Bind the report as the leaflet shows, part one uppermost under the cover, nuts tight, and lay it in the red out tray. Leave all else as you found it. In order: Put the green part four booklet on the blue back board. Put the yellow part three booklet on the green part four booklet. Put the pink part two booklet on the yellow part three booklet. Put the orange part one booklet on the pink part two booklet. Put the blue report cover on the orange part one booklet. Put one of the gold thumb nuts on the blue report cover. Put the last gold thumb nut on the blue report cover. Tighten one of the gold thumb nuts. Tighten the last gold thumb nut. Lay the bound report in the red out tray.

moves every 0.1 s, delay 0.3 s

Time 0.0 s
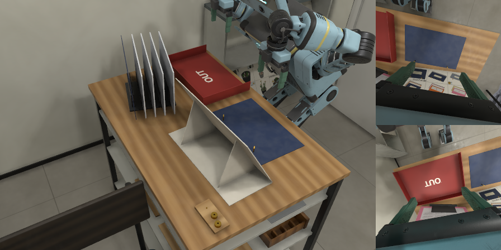C542 R537685620500600500545500411110e523666687 L575691525500600500544500410110e648660528

hold
R500497500 L500497500
R501491501e502492500 L501491500e502490503
R502484501e503483502 L502484501e503480505
R501478501e505478502 L501477501e503475505
R500474500e506476500 L500473501500500501500e500474506
R500476499500500501500e506478499 L500476500e500476505
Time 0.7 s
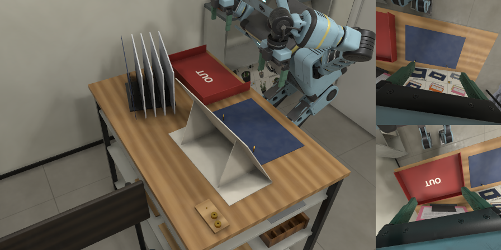C542 R537681620500600500545500411110e524663687 L575686525500600500544500410110e649655529

R500478500e505479500 L500478499e500478504
R500479500e504480501 L500480499e499479504
R500482500e504481501 L499482500e499480503
R499482500e503481501 L499481500e499480503
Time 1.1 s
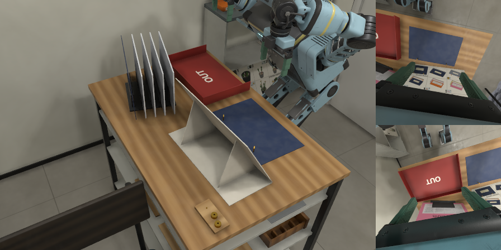C542 R537671620499600500545500411110e526655687 L576677525499600500545501410110e649647531

R499480499e503480501 L500480500e499480503
R500480499500500499500e504480500 L500481500e499480502
R500484500e502482501 L499484500500500499500e499481501
R499491500e500487502 L499491500e499485500
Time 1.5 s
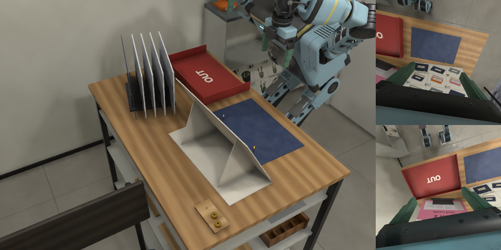C542 R537661620499600500545500411110e529644687 L575667525499600500545501410110e649635533

R498498499 L499498499
hold
L500500500
hold
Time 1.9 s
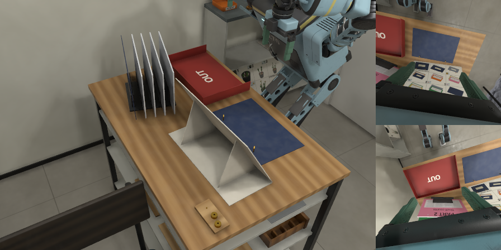C542 R537657620500600500545500411110e529638688 L575662525500600500545500410110e649629533

hold
B500500502
B501498512
B503496526
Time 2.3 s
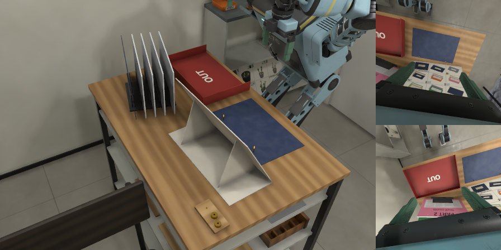C542 R537657620500600500545500411110e529638687 L575662525500600500545500410110e648630533

B505495541
B507493554
B508492562
B509491568
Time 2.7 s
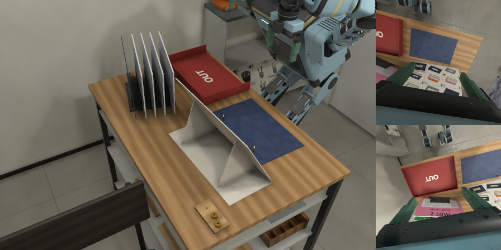C542 R538657613500600500552500414110e525638680 L583662521500600500551500414110e656630535

B509491570
B508492567
B507492561
B506493552
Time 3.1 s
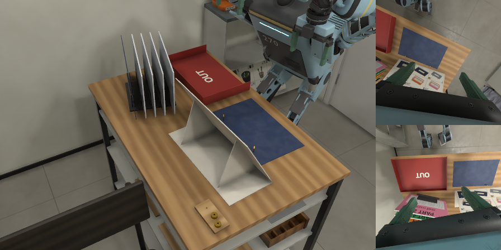C542 R544657595500600500568500427110e518638658 L607662514500600500567500426110e675630543

B505495540
L500500500 B503497526
B501498512
hold
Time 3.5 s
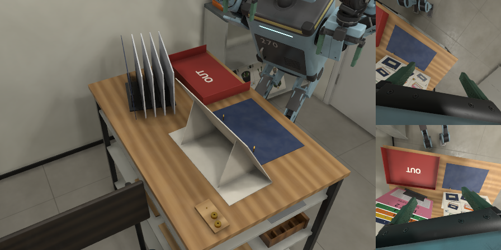C542 R550657583500600500578500438110e515638643 L625662513500600500578501437110e687630550

hold
hold
hold
R500500500500522500460 L500500500500520500460
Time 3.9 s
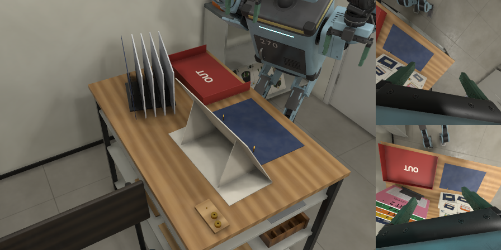C542 R552657580500600500580500440110e515638638 L629662513500600500580500440110e691630553

R500500500500543500460 L500500500500540500460
R500500500500550500460e505488510 L500500500500547500460
R500500500500551500460 L500500500500547500460
R500499500500551500460 L500500500500547500464
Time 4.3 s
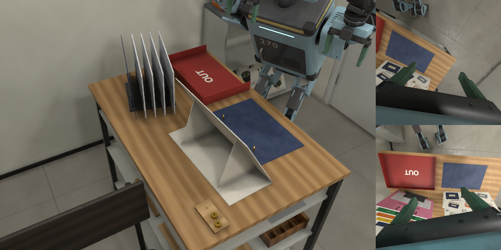C542 R552657580499600500557500418092e516637639 L629662513500600500558500419090e691631551

R498500500499548499460e504489511 L500500500500548500500
R491502499498532497460 L500500500500548500500
R481505498496514495465 L500500500500548500500
R467509497494509493500 L499501500500548500500
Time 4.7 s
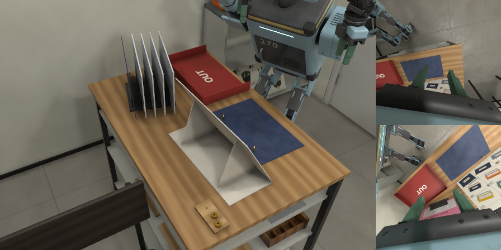C542 R552657580500600500485500401062e518631644 L629662513499600500489500401040e692635547

R456512496492510490500 L499500500500547500500e500502498
R452513495491511489500 L500500500500547499500
R451512495490511489500e466530520 L499500501499544500500e501500500
R452512495490511489500 L498503501499529503500
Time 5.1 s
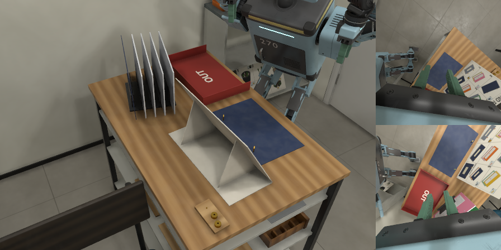C542 R539661579510599491465495406027e507637651 L629663512499600500426500433040e692638545

R452513495491512489500 L496505502498512507500e512503503
R452512495491512490500 L494509503497505512500e520509503
R451511494490511490500 L492511504496505515500
R450511494490511489500 L491512504496505517500
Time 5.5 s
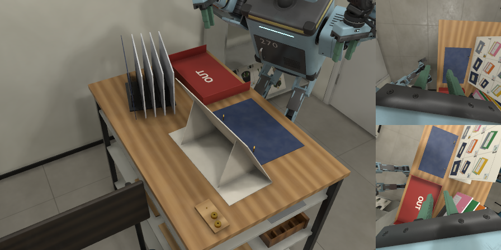C542 R520665577522594475450489414027e497646658 L628663513497600499404497471040e693639545

R451511494491512489500 L490512504496506517500
R451512495491512489500 L490512505496506517500
R451511495490512489500 L491512505496506517500
R450511495490512490500 L491511505495506517500
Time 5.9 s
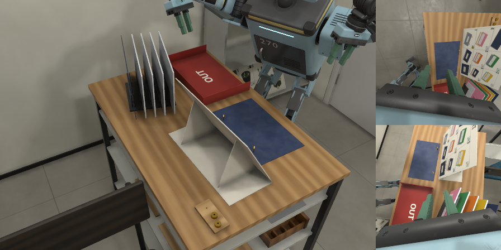C542 R498671575531585458434488426027e489657666 L624668515474596495406473479040e702645545

R450511495491512490500 L491511505495506517500
R456511498492512490500 L491512505496506517500
R464512503494512492500e496510510 L490512506496506517500
R484512514499513497500 L488511507496506517500
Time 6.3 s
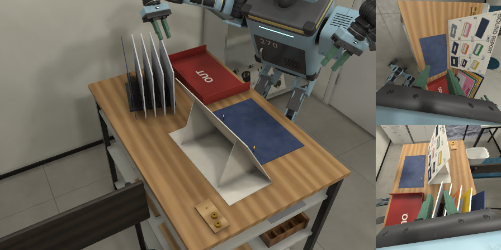C542 R473676572535571439418491443027e485668670 L619674518446584492416446492040e715660545

R503513526505514500500 L483510509497506517500
R513517533508514502500 L474510514497506517500
R514521536509514503500 L465511517497505517500
R508523535509511502500 L460511518498505517500
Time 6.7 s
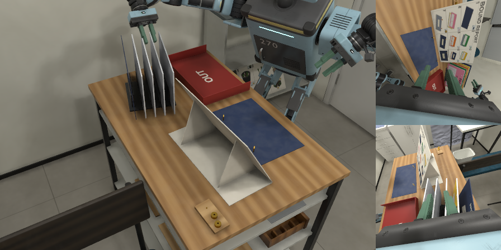C542 R465682578527567431408496460027e483672681 L614679521426567494433426503040e722672546

R501521533507508500500 L458511518498506518500
R493514525504504498500 L459511519498506518500
R488508517501501497500 L460511519498505517500
R491503508 L464510517498505515500
